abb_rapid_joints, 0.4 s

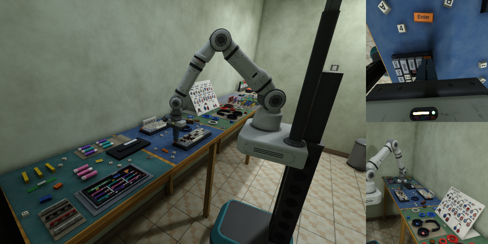R joints -25 42 110 1 28 -55, 511 213 46, -1 0 -100, 98 -18 -1, 2. Torso joints 592. Base. Camera 35 1050 523, 43 -83 -36, -88 -47 3
MoveAbsJ [-25.1,42.5,110.4,0.5,27.5,-55.2], vmax, fine, tool0;
g_MoveTo 1.6;
Set_torso [592.1];
Set_base [0.0,0.0,0.0];

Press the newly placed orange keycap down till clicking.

MoveAbsJ [-25.1,44.2,109.8,0.5,26.5,-55.3], vmax, fine, tool0;
g_MoveTo 5.8;
